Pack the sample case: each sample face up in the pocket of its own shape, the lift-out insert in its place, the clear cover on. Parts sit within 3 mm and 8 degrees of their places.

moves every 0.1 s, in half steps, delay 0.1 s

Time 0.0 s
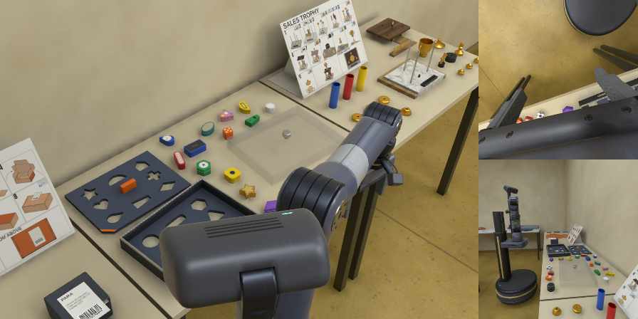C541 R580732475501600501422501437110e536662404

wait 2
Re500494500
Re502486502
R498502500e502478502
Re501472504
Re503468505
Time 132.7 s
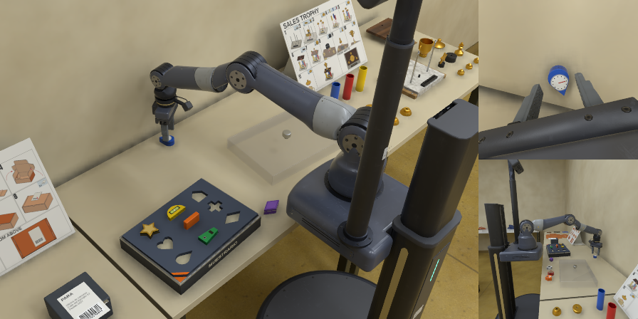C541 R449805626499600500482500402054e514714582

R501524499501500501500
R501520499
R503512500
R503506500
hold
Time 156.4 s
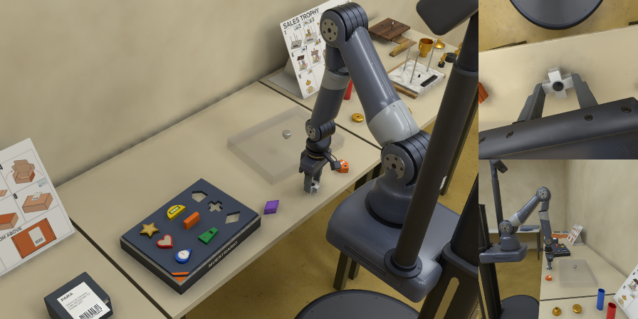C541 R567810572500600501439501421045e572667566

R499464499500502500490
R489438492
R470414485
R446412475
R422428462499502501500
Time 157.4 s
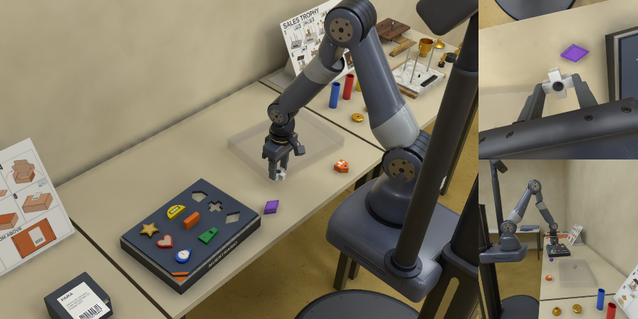C541 R532785556500600501437501422045e567652535

R385502449
R388502449499502501500
R392504450
R402504454
R419506462
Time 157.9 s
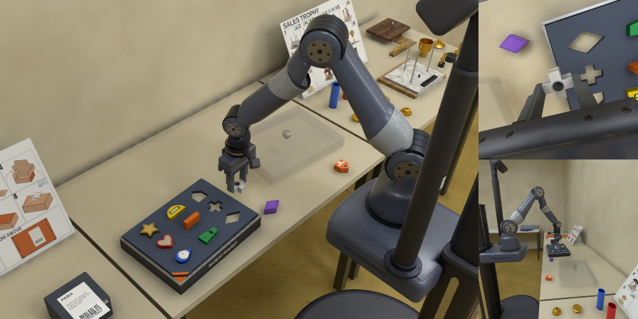C541 R502785542500600501436500423045e552660527

R439506474499502501500
R459508482
R477506489
R491502494
hold
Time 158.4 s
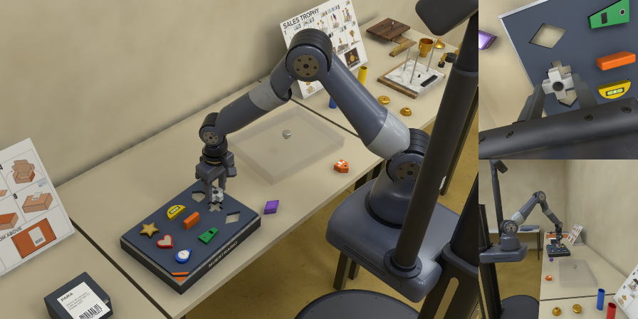C541 R491787537499600500435500424045e547665524

hold
hold
R501510501
R501522504501498501500
R501532504
R503538500
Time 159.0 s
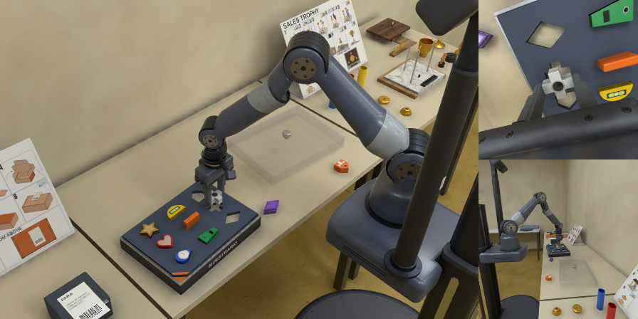C541 R491792538499600501436500423045e545668525

R503534500
R503524500
R503516500
R503512500
R503508500
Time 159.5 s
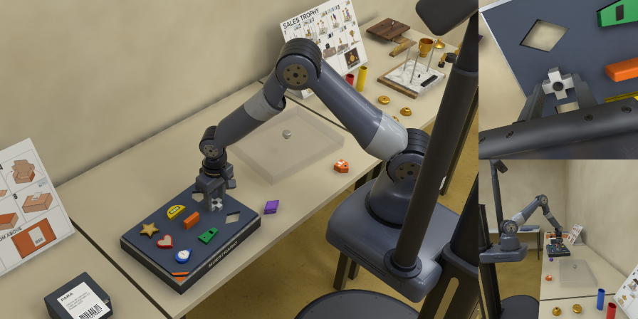C541 R491799538499600501436500423045e541672526

hold
hold
R501500501500500500510
R501500501500500500509
hold
R503498500
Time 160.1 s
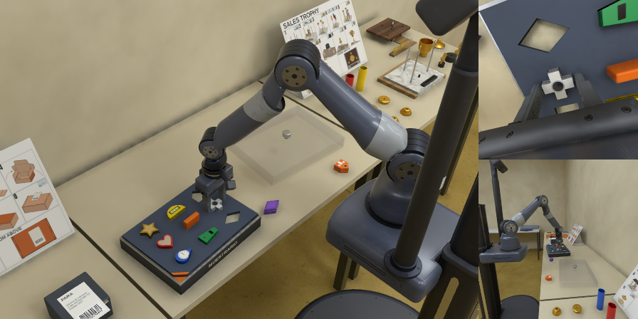C541 R491799538499600501436500423054e541672526

R503488500
R503468500
R524456504500490500500
R561458515500470500500
R591470522500454500500
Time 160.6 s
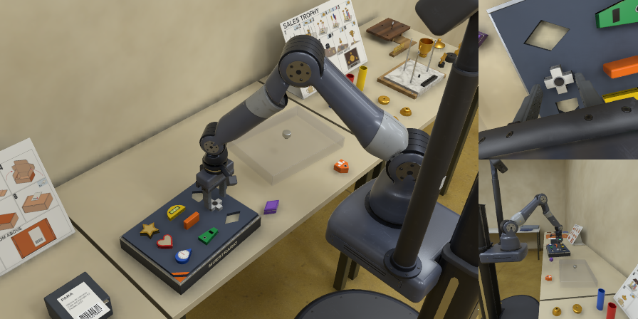C541 R495793538499600501441500420054e547665526

R605484525500446500500
R608496525500440500500
R608506525500438500500
R601522523500442500500
R592540520500446497500
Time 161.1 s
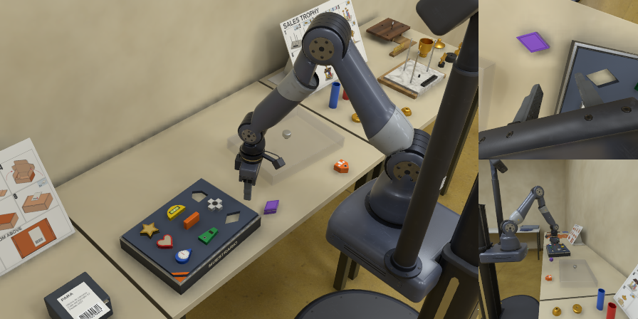C541 R522791545498600500490500401054e558656532

R567550515500454497500
R537550508500468500500
R516536504500482500500
R504516501
hold
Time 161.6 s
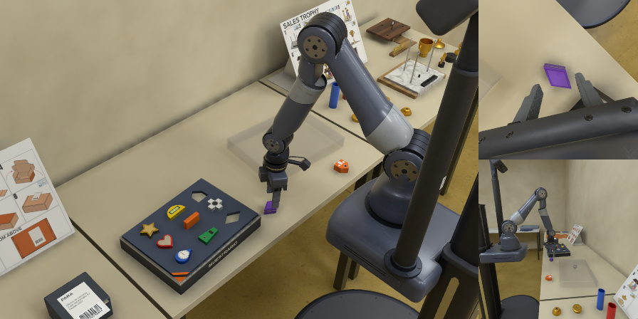C541 R534802548499600500520500402054e555662538

hold
R501508499
R500518500501500501500
R500524500
R500526500
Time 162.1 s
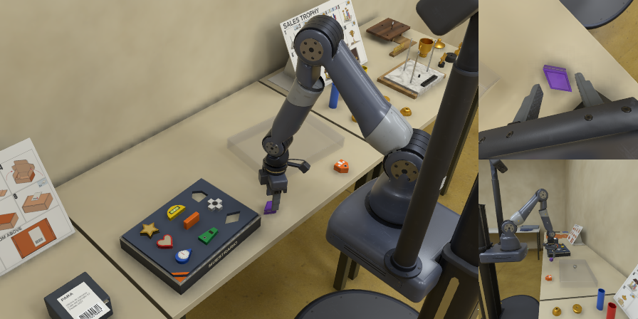C541 R534805548499600501520501402054e552665539

R501522499
R500514500
R503506500
hold
hold
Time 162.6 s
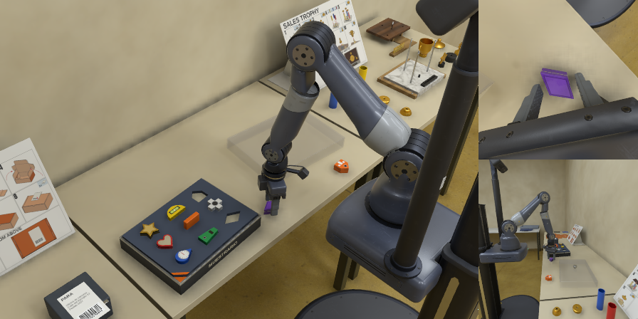C541 R534810548499600501520501402054e550668540

hold
R500498500500498500460
R500498500500498500460
R503500500500500500460
R503500500500502500460
R503498500500500500466
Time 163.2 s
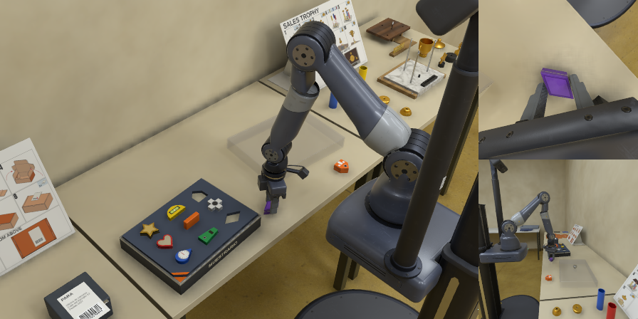C541 R534810548499600501521501402034e550668540

hold
R501488499
R500466500
R494438494500498500500
R483414486500494500500
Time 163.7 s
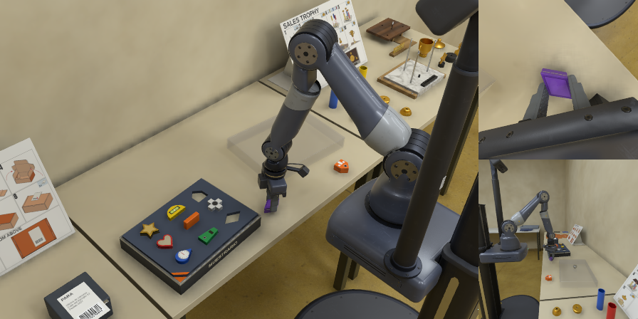C541 R534805548499600501521501402033e554662537

R462410471500492500500
R437426455499492499500
R420454441499494499500
R413482437500494500500
R420502441499494501500
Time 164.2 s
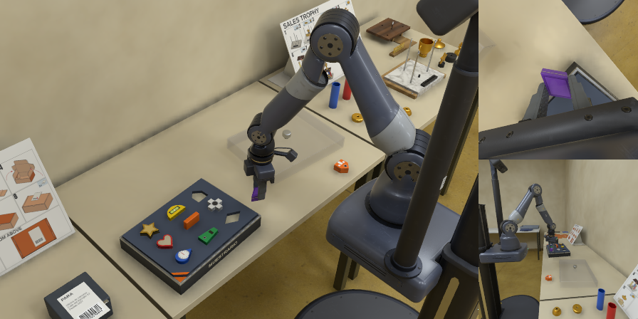C541 R519787536500600501527501404033e557655523

R433514451499494501500
R454520466499496501500
R473524479
R489518492
R497508497
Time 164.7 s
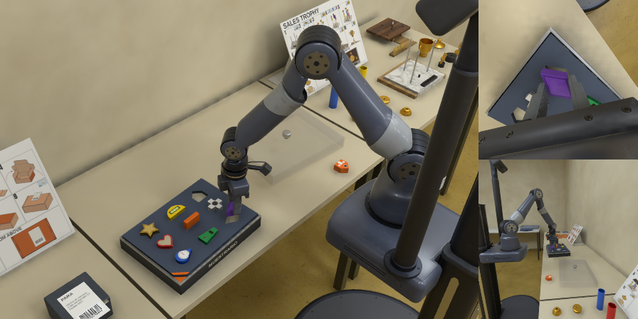C541 R505791526500600500531500405033e549661519

hold
hold
hold
R501504501500498500500
R501510501
R501512501
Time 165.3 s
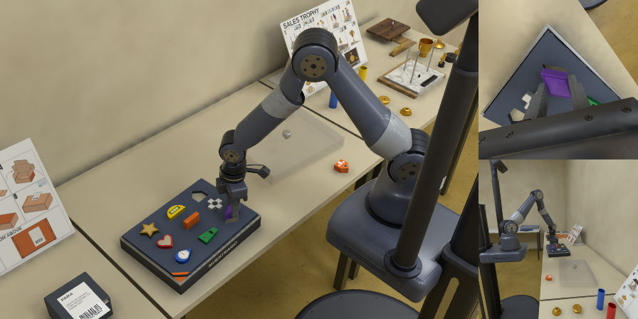C541 R504793526499600500532500405033e548662519

R504510501
R504514501
R503518500
R500516500
R501512501
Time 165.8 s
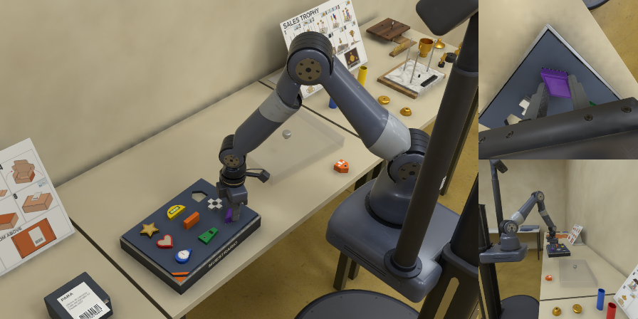C541 R504797526499600500532500405033e546665520

R503506500
R503502500
R503500500
hold
R503500500500500500525
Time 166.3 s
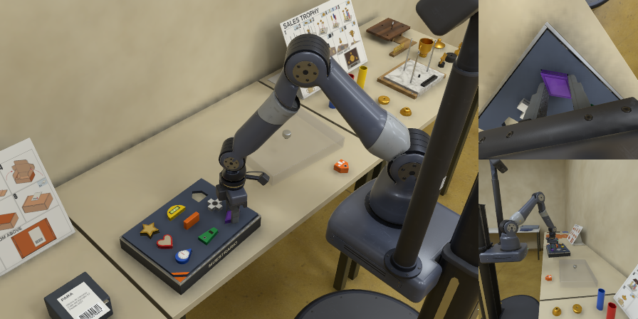C541 R504799526499600500532501405033e545666520

hold
hold
R501498501
hold
hold
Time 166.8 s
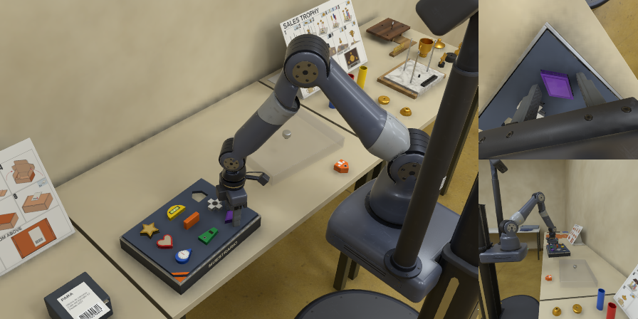C541 R504799526499600500532501405058e545666520

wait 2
R504494501
R507476504500502500500
R518456513500506500500
R550456538500514500500
R581468563500524500500
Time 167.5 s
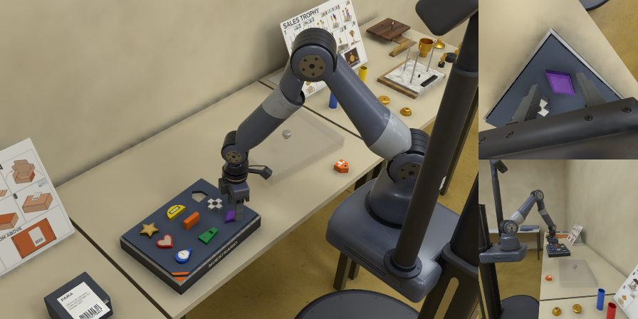C541 R509792530499600500527501404058e551660522

R598480577500530500500
R605490578500532500500
R607496580500534500500
R607498580500536500500
R605498581501536499500
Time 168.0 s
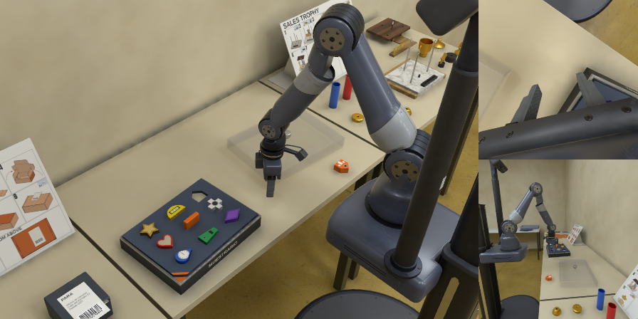C541 R537789552499600500496500400058e566652536

R605500581501536499500
R604500580501536499500
R605500581501538499500
R602500581501536499500
R604500583501536499500
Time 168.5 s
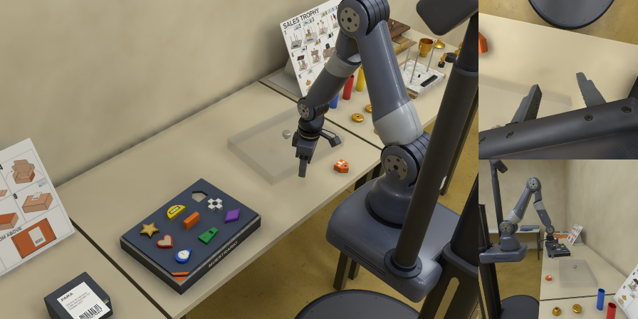C541 R565789574499600500463500407058e582651551

R604506583501536499500
R602514581501534499500
R597530576501532499500
R587546569501528499500
R558554546501520499500
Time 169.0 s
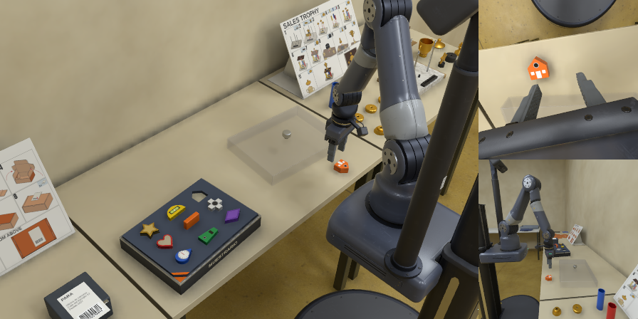C541 R591795594499600501436500423058e599657567

R528552525501514499500
R510534510501508499500
hold
hold
hold
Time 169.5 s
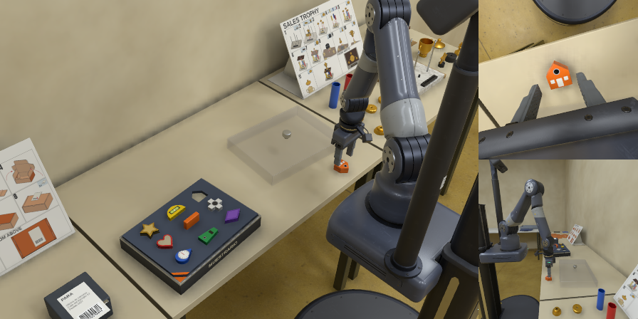C541 R595802597500600501431501428058e600663574

hold
hold
R499500499
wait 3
R500510500
R500520500
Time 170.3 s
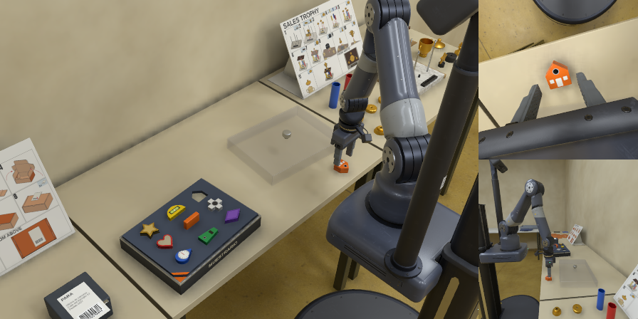C541 R595803597500600501431501427058e600663574

R500526500
R500526500
R500522500
R500514497
R500506497
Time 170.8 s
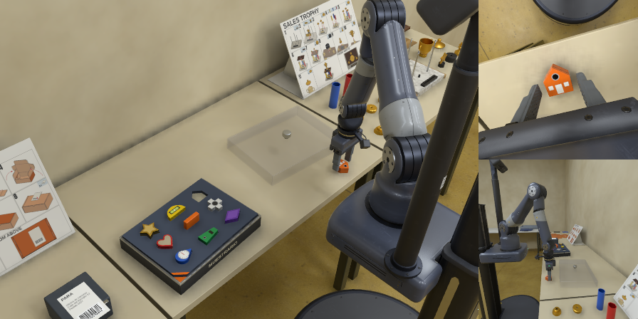C541 R595809598500600501431501427058e599668579

hold
hold
R500500500500500500460
R500500500500500500460
R501498499500500500460
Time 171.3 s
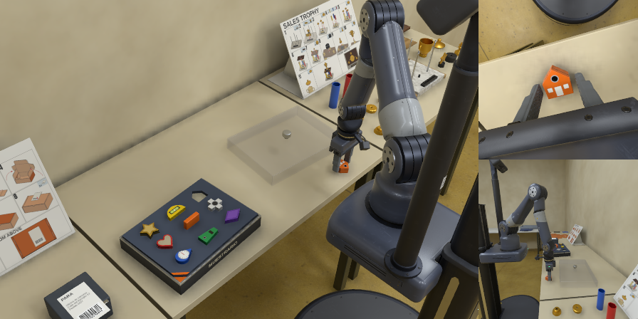C541 R595810597500600501431501427045e599669579

R501498499500500500460
R501500499500500500490
R500500500500500500490
R500494500500498500490
R499474499500488500500
R494448494500476500500
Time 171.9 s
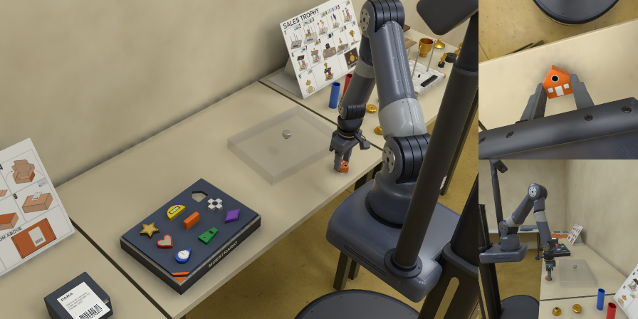C541 R595808597500600501434501425039e599667577

R476424487500458500500
R453414479500442500500
R430428468499434501500
R416448462499432501500
R412470461500432500500
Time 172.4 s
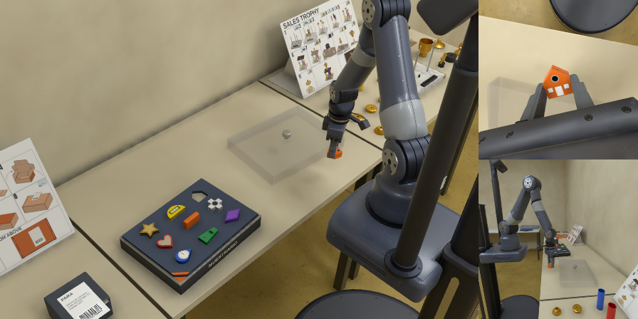C541 R580789591500600501480501402039e593652560

R409482461500430500500
R411492463499432501500
R412498461499432501500
R413500463500432503500
R413500463500430503500
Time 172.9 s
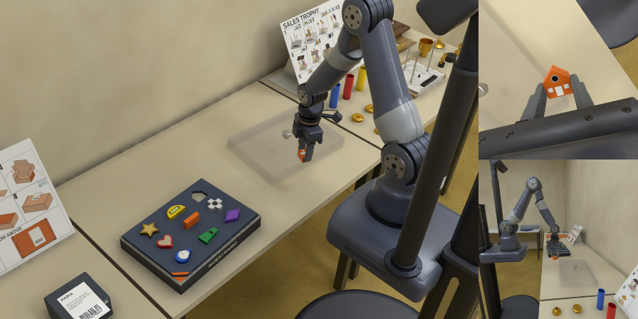C541 R555786581499600501544501410039e579652551

R416500463499432501500
R415500464499432501500
R416500465499432501500
R416500465501432501500
R416500462501432501500
